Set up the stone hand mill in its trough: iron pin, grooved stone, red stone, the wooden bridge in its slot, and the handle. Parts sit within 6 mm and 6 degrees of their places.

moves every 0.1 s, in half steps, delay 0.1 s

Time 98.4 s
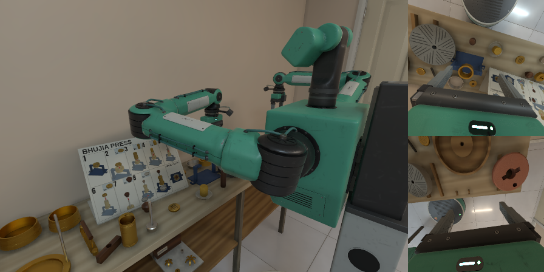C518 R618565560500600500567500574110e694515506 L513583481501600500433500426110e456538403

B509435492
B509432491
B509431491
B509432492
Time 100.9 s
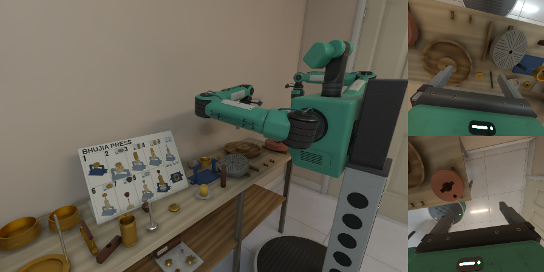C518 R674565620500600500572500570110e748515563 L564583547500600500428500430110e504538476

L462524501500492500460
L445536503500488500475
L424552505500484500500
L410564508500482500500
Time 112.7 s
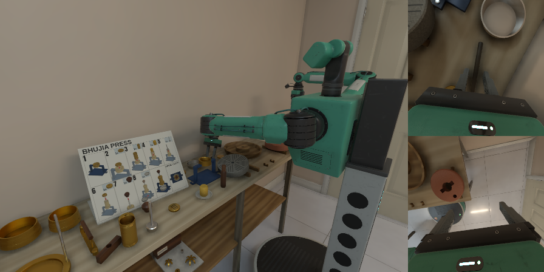C518 R674565620500600500572500570110e748515563 L513638556481592465412500547034e510563484

L502506499485500510500
L502506499
L500504496
Le503500505
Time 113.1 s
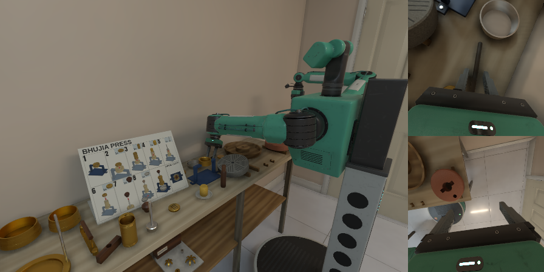C518 R674565620500600500572500570110e748514563 L513639557476586456412499547034e517565491

hold
hold
L503504501
L504504504
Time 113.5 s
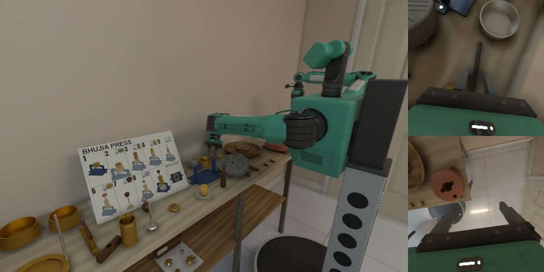C518 R674565620500600500572500570110e748515563 L513639557476586456412499547034e517564492

L506504508
L509502509
hold
hold
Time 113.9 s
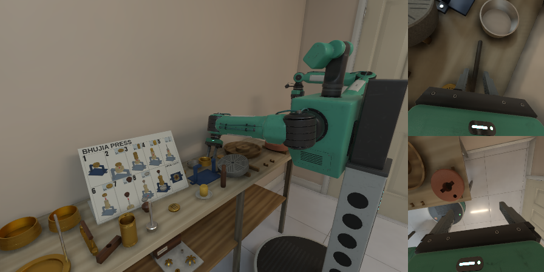C518 R674565620500600500572500570110e748515563 L514639558475586455412500548034e519565493

hold
hold
L502500499502500499466
L500498500500500500500
hold
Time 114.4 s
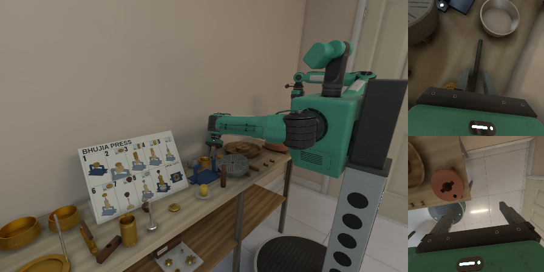C518 R674565620500600500572500570110e748515563 L514639559475586456412500548022e519565493

hold
L500498496
hold
hold
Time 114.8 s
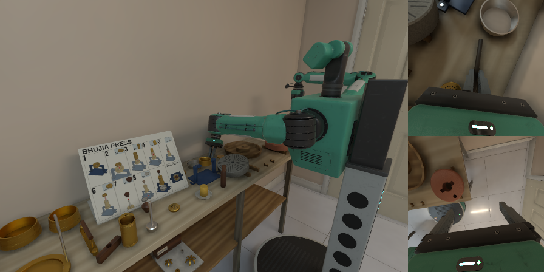C518 R674565620500600500572500570110e748515563 L514639559475586455412499548011e520565494

hold
L501490497
L501480497
L506464499504502498500
L515452504505506493500
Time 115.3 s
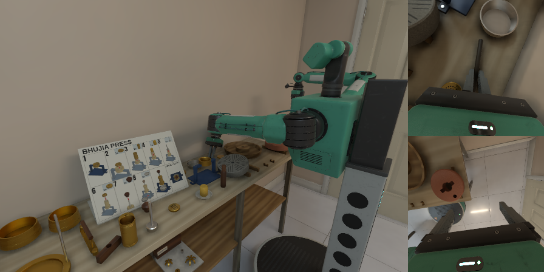C518 R674565620500600500572500570110e748515563 L514638559475586456412499548011e519564493

L533438512510510484500
L554432522514514475500e488466490
L576430531523522461500e484472486
L592436536528528452500e484482486
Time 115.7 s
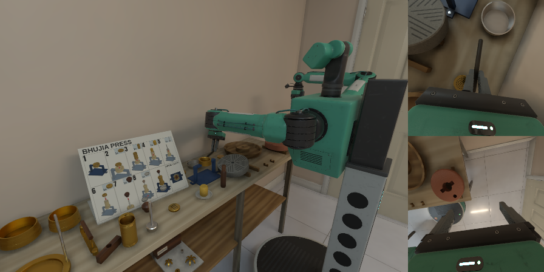C518 R674565620500600500572500570110e748515563 L521626562482591463416505554011e515557491

L600440539533532445500
L601446541535534440500
L596446539536534439500
L593450538536536439500
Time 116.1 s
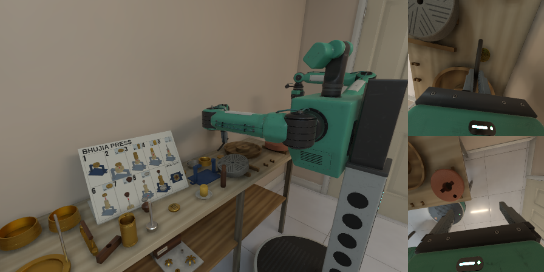C518 R674565620500600500572500570110e748515563 L541614570512598486435519573011e512557487

L587456534536536439500e505550497
L582460534537536436500e514556506
L575466534535534437500
L566474534536534442500
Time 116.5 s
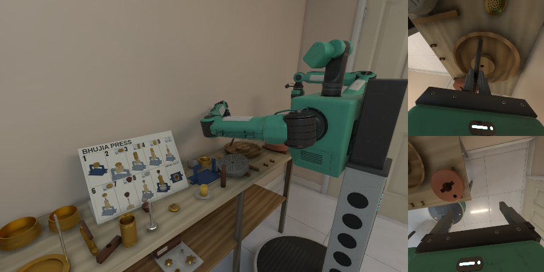C518 R674565620500600500572500570110e748514563 L559604578552586502465519592011e512566486

L556488530530530449500
L547500526526524458500
L533508517518516469500
L521512510514512479500
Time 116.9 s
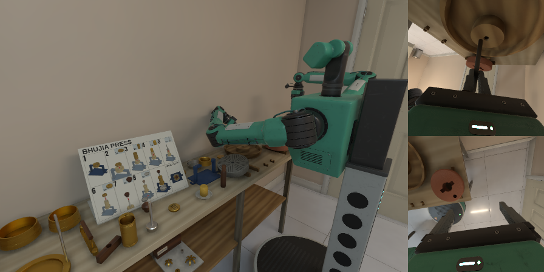C518 R674565620500600500572500570110e748515563 L571601585580560504491505599011e520579490

L511512504508506489500
L504508500
L501504497
hold
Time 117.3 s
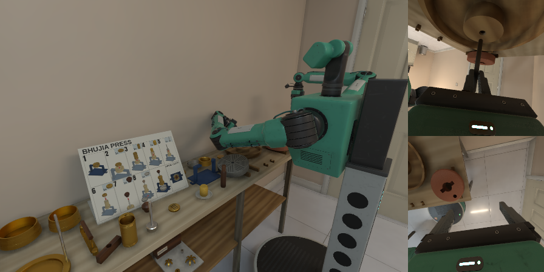C518 R674565620500600500572500570110e748515563 L574604587586551503497499600011e524583492

L501500497
hold
hold
L498496496
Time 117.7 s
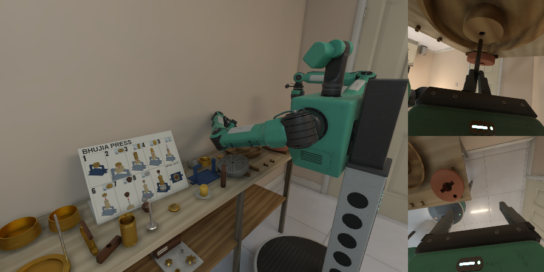C518 R674565620500600500572500570110e748515563 L574605587586551503497500600011e525583492

hold
hold
hold
L500496496
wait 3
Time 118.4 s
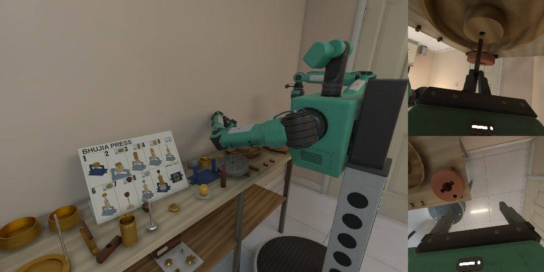C518 R674565620500600500572500570110e748515563 L574604587586551503497500600011e524583492

L499502498
L500506500
L502514499499500498500
L502520499
L499524498e507502505
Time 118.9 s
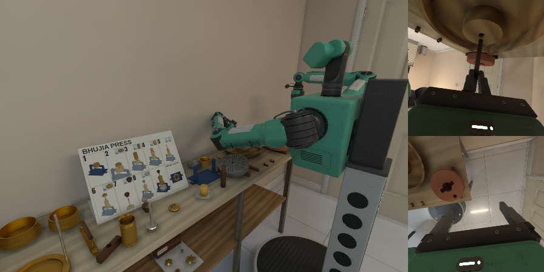C518 R674565620500600500572500570110e748515563 L574606588586551503497500600011e525584492

L498526496
L498528496
L500530496
L501522497
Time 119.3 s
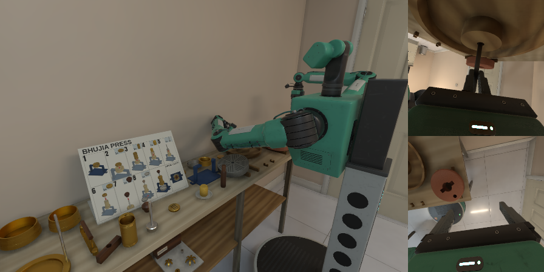C518 R674565620500600500572500570110e748515563 L573612588586551503497500600011e526585492

L501514497
hold
L500500496
hold
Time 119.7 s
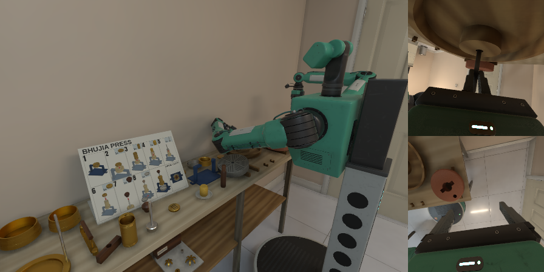C518 R674565620500600500572500570110e748515563 L574616588586551503497500600011e527587492

hold
L501500497500500500519
hold
hold
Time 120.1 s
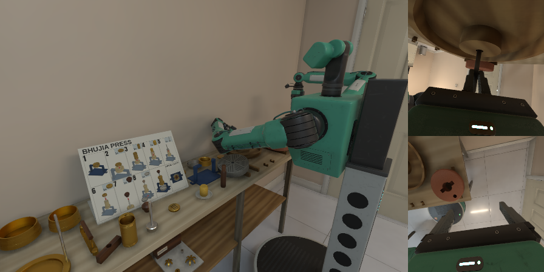C518 R674565620500600500572500570110e748515563 L574616588586551503496500600011e527587492

hold
hold
hold
hold
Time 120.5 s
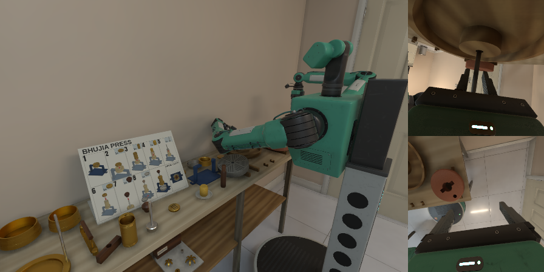C518 R674565620500600500572500570110e748515563 L574616588586551503496500600030e527587492

hold
hold
L500494496
L500492496
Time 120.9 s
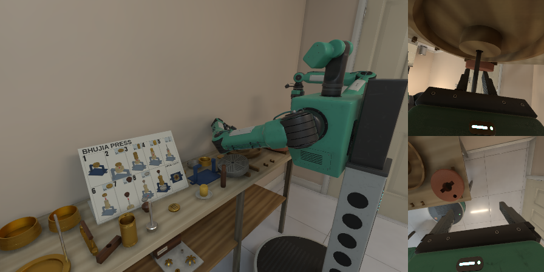C518 R674565620500600500572500570110e748515563 L574616588586551503497500600030e527587492

Re498494505 L499488498e505484506
L499484498e506478508
R501500497e499488507 L501480497e505476506
Re499490507 L500478496e504480504
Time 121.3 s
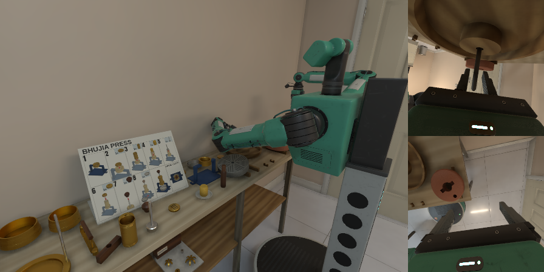C518 R674565620500600500572500570110e748513563 L574614588586551503497500600030e527585492

Re499488507 L500474496e505476506
R500498496e501484506 L501470497e505470506
Re499482507 L501468497e505468506
Re499480507 L501466497e505466506
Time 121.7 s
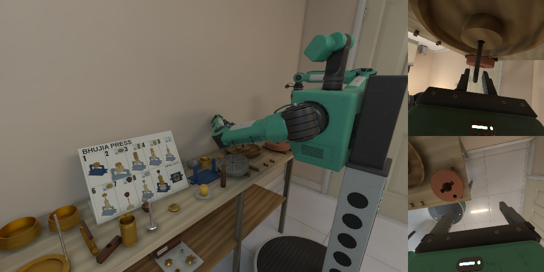C518 R674565620500600500572500570110e748510564 L574609588586551503497500600030e527580492

Re499476507 L500462496e505462506
R500498496e499474507 L500460496e505460506
Re500472509 L498458496e505456506
Re498472510 L500456496e505456506
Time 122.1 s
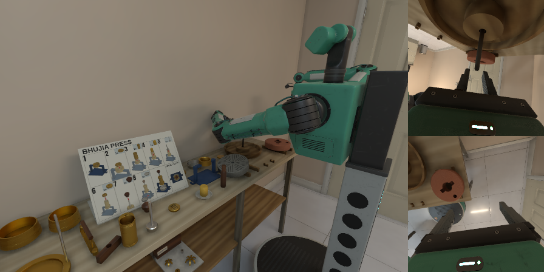C518 R674565620500600500572500570110e749504565 L574602588586551503497500600030e527573492

Re498470510 L501454497e505454506
Re496470511 L501452497e505452506
Re496470511 L501452497e505452506
Re496472511 L500450496e505452506
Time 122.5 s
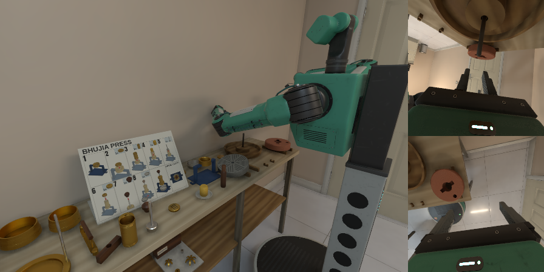C518 R674565620500600500572500570110e749497566 L574593588586551503497500600030e527563492

Re497474513 L500452496e505452506
R502498495e497472513 L498450496e505450506
Re497472513 L500450496e505450506
Re496474513 L501450497e505450506
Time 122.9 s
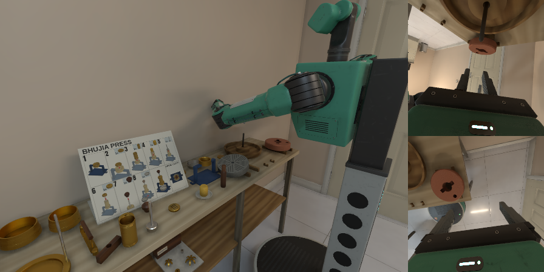C518 R674565620500600500572500570110e748490567 L574583588586551503497500600030e527554492

Re496476513 L501452497e505452506
Re496478513 L501452497e505452506
Re496478513 L500452496e505452506
Re496480513 L500452496e507452505
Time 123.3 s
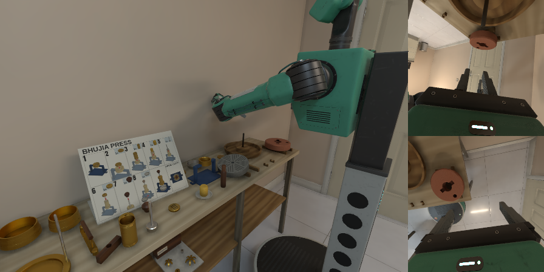C518 R674565620500600500572500570110e748483569 L574573588586551503497500600030e527544492

Re496480513 L500456496e508454507
R500496496e496484513 L500460496e508458507
Re496488511 L500462496e505460506
Re496490511 L500464496e505464506
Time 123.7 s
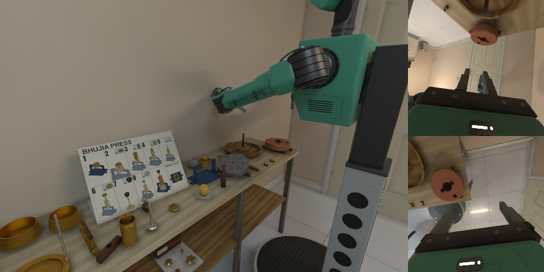C518 R674565620500600500572500569110e747478572 L574564588586551503497500600030e527535492

Re496492509 L500466496e506466508
Re497494508 L500470496e506470508
Re497496508 L501472497e506472508
R501496497 L501474497e505474509
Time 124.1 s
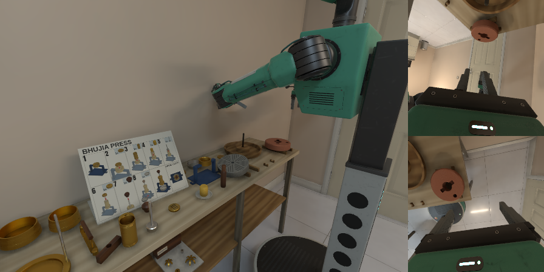C518 R674565620500600500572500570110e746474573 L574557588586551503497500600030e527528492

Re498498505 L500478496e506478508
L500482496e505484506
L500486496e505486509
R500496496 L500490496e504490507
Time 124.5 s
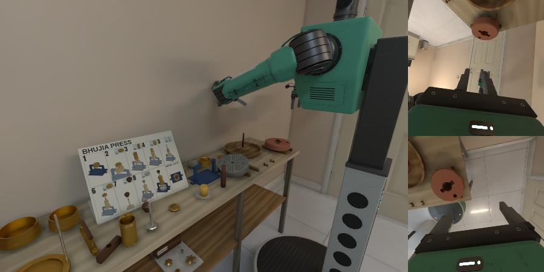C518 R674565620500600500572500570110e746472574 L574553588586551503497500600030e527524492

Le506494508
hold
hold
hold
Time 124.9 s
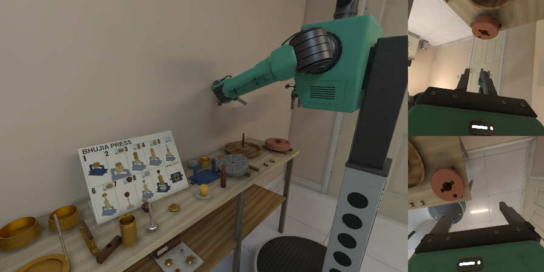C518 R674565620500600500572500570110e746472574 L574552588586551503497500600030e527523492

R492500493500494500500 L500500491502502504540
R479502486500486500500 L499506485502504508540
R459510472500472500500 L494514474504506512540
R439516459500458500500 L492520462505510518540
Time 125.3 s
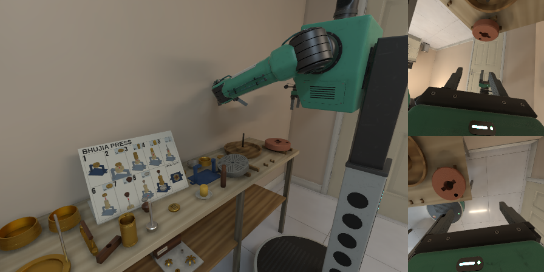C518 R671566618500600500567500574110e746474575 L574554586584554502498499600075e526523491

R416524444500444500500 L487530448506514526528
R399528437500434500500 L485538438508516534500
R388532429501426502500 L483546426511520539500
R385532428501424502500 L480550420511522544500e454490458
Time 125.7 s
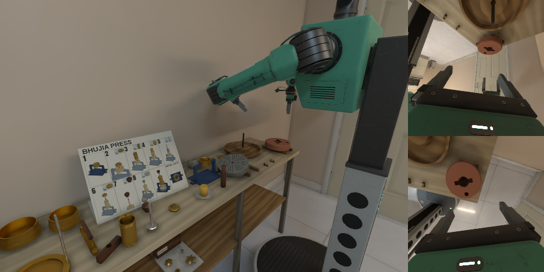C518 R652572607500600499530500595110e742495580 L571561576571570497509495599110e519524485

R382532427500424500500 L477552415512522546500e452482459
R382532427500424500500 L475552416513524547500
R382534425500422500500 L476552413511524548500
R384534426500422500500 L475550416511524548500
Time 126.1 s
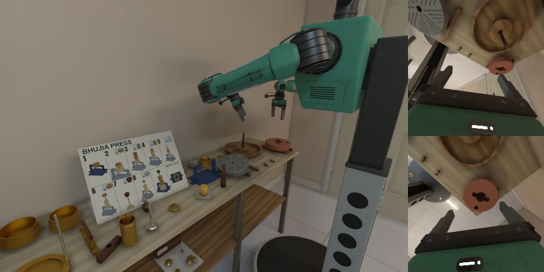C518 R628579592500600500474500597110e724526584 L566573558543590495528492596110e509521475

R385532428500422500500 L476550418514524545500
R382534427499422503500 L478550417514524540500
R382534427499424503500 L478548417515524535500
R387532427498428501500 L479548419517524529500e473498451
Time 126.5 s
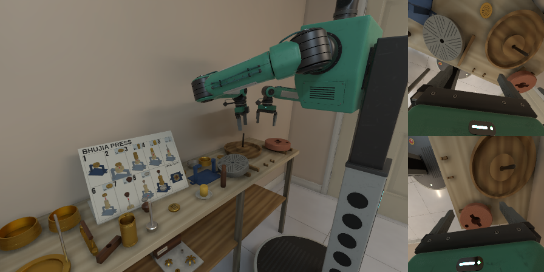C518 R604587577500600499426501568110e699542586 L562583542513599499546495589110e503519466

R387532427496432497500 L484550419521524523500e472504440
R391530432494438496500 L484548420522524518500
R396530432491448496500 L486548420522524513500
R400530432487456493500 L486546420522526509500
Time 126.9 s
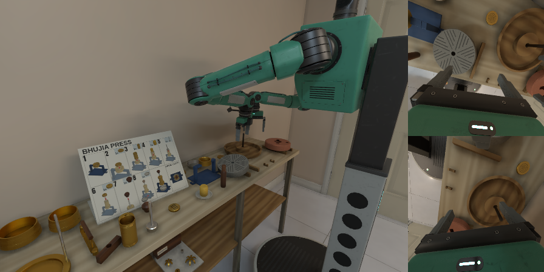C518 R581594563504600496403505526110e672549584 L558594525497599514562491578110e497520454

R403530432486460489500 L489546420523526506500
R405528436485462488500 L487546421523526506500
R407526435485464488500 L488548423523526506500
R405528436485464488500 L489548425523524506500
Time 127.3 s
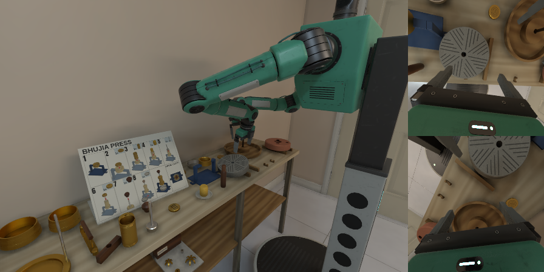C518 R560600549515598488401515496110e646551577 L555604509497595531576482563110e493524434

R408528437486466489500 L491548433521522505500
R411530440486466489500 L494548440519520506500
R425536448488470490500 L496546453516516505500
R439542459490476494500 L497542463511512504500
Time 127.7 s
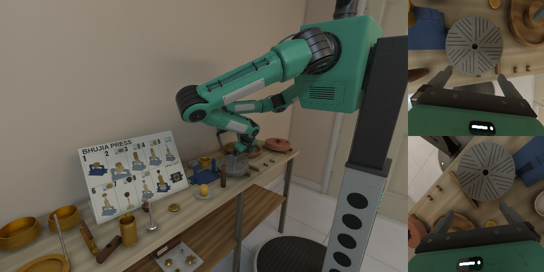C518 R541607536528594483408522469110e620548563 L553614495499589545585478547110e493527413

R460542473494484496500 L497534477508508503500
R477538485496490497500 L500526487
R490530494 L503518492503502501500
R499518498 L504510498
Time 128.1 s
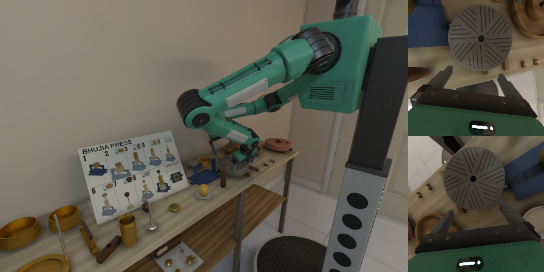C518 R532615531534592483413524458110e605545549 L553622491500587549588476542110e495530406

R503510501 L502506499
hold
hold
hold
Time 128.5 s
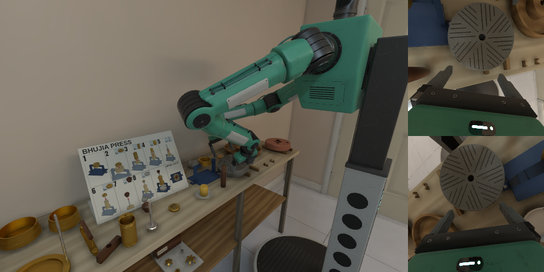C518 R532618531534593483412524458110e604545547 L552623490500587550588476541110e495530405

hold
hold
R506496499 L505498502
L506500504
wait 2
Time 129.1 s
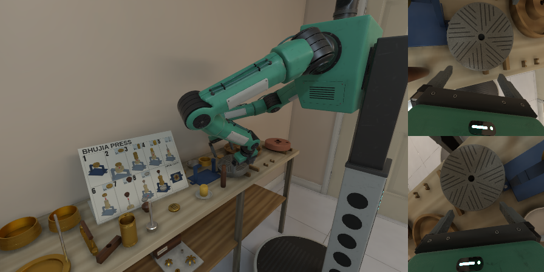C518 R532617531533593483412524458110e605545547 L553623491500587550588476541110e495531406

hold
R503504505498500501500 L503502501
R504514512 L504510504
R505528515 L509522509498500501500
R507538514 L511532512
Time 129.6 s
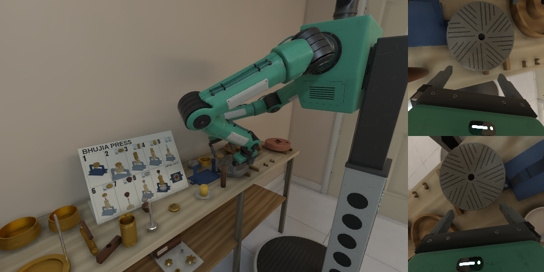C518 R532619532533593482412524458110e605545547 L553624491500587550588476541110e496532406

R512542510 L509538513
R513538503 L506536512
R513526491 L504524516
R514512484 L497510520500498500500
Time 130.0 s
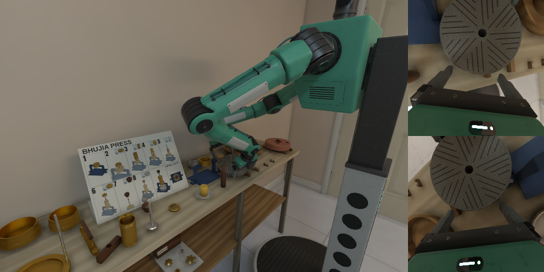C518 R534628534533592482412524458110e604547544 L554632494500587549588477541110e498536410

R515504481 L493502521
R514500479 L492498520500500500500
R515502477 L494496523
R515502472 L491496527
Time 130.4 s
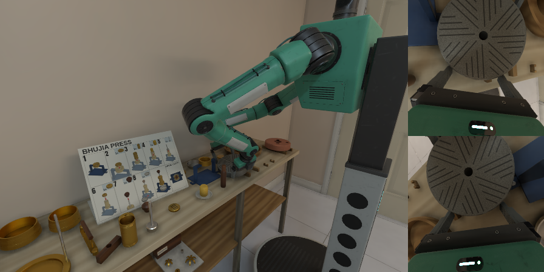C518 R535629532532593484412523459110e606549545 L554633496500588548587477543110e498537413

hold
R515502472
hold
hold
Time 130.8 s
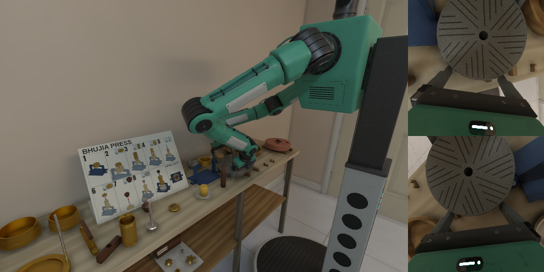C518 R535629532532594486412523459110e607549545 L554633496501589546587477543110e498536414

R515498472 L491492527
R515492472 L491486527
R515480472 L491474527
R515464472 L489458528
R512448474 L488438529
